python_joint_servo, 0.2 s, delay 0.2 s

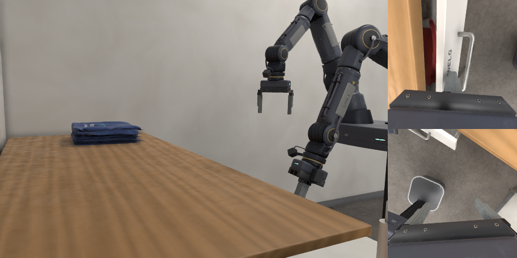R joints -15 17 -20 115 -19 48 -21, 392 -254 1002, 0 0 -100, 49 -87 0, 110. L joints -27 79 -27 85 15 2 -88, 585 65 750, 41 -3 -91, -91 6 -41, 0. Torso joints 569. Base. Camera 1332 757 1086, -49 -87 -12, -87 49 1
right.servo_j([-0.259, 0.301, -0.352, 2.009, -0.328, 0.844, -0.369])
right.gripper.move(0.110)
left.servo_j([-0.471, 1.371, -0.464, 1.479, 0.265, 0.033, -1.537])
left.gripper.move(0.000)
torso.move(0.569)
base.move(0.000, 0.000, 0.000)

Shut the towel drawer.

right.gripper.move(0.109)
left.servo_j([-0.466, 1.388, -0.472, 1.437, 0.263, 0.041, -1.532])
